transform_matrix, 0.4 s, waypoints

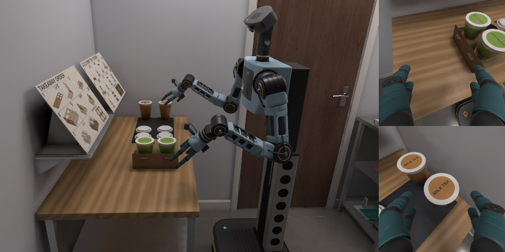R 493 -498 159, 50 -50 -71, -71 -71 0, 106, tips 19 -61 131, 19 61 131, -19 61 131, -19 -61 131. L 449 292 150, 67 -24 -71, -34 -94 0, 112, tips 19 66 131, 19 -66 131, -19 -66 131, -19 66 131. Base. Camera 488 1390 717, -6 -93 -37, -100 6 2
right matrix: 0.499 -0.706 0.502 0.493 -0.501 -0.708 -0.498 -0.498 0.707 -0.003 -0.707 0.159; gripper: 0.106; thumb: 0.019 -0.061 0.131; index: 0.019 0.061 0.131; middle: -0.019 0.061 0.131; ring: -0.019 -0.061 0.131
left matrix: 0.663 -0.341 0.666 0.449 -0.243 -0.940 -0.240 0.292 0.708 -0.003 -0.706 0.150; gripper: 0.112; thumb: 0.019 0.066 0.131; index: 0.019 -0.066 0.131; middle: -0.019 -0.066 0.131; ring: -0.019 0.066 0.131
base: 0.000 0.000 0.000

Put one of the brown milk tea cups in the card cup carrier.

right matrix: 0.498 -0.706 0.504 0.528 -0.500 -0.709 -0.498 -0.534 0.708 -0.004 -0.706 0.101; thumb: 0.019 -0.062 0.131
left matrix: 0.664 -0.341 0.666 0.449 -0.243 -0.940 -0.240 0.292 0.708 -0.003 -0.707 0.150; thumb: 0.019 0.066 0.132
